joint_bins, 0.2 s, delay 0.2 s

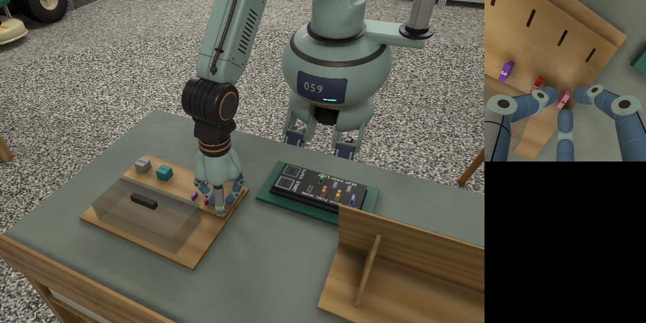R joints 7 51 84 1 37 -97, 554 -70 787, 0 0 -100, 2 100 0, 21, tips 0 -19 147, 17 9 147, -16 9 147. Torso joints 281. Base. Camera 1005 218 1354, -68 -35 -65, -43 90 -4

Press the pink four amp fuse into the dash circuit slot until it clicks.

128 128 128 128 128 128 21 128 132 128 124 126 128 132 125 128 128 128 128 128
